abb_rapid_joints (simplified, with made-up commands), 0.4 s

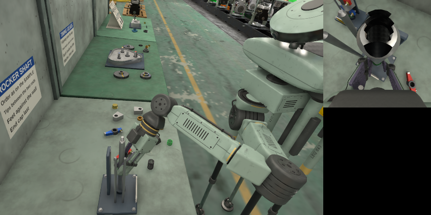R joints -68 99 76 123 -72 -87 -74, 746 72 139, 55 17 -82, 29 -96 0, 24. Torso joints 606. Base. Camera 833 528 689, -33 -77 -55, -94 31 13
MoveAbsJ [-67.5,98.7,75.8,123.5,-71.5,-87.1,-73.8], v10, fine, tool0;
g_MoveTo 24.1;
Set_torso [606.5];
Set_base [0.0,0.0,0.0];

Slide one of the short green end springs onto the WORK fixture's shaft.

MoveAbsJ [-67.8,95.2,82.6,125.7,-64.6,-84.1,-76.4], v150, fine, tool0;
g_MoveTo 0.4;
Set_torso [605.3];
